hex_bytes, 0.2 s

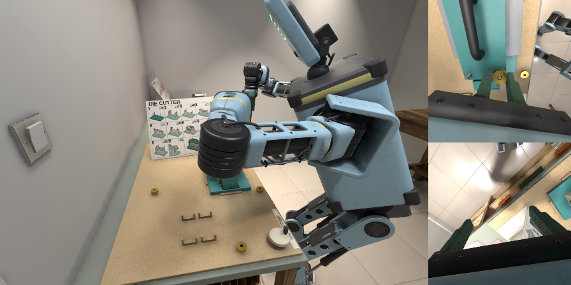R 182 318 1021, 0 100 0, -36 0 -93, 110. L 71 380 657, -1 100 0, 99 1 -12, 26. Base. Camera 1359, -1 43 90, 100 3 0

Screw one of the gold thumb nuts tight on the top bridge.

8008008008008008000008008008007FC7F53F8A39800800800
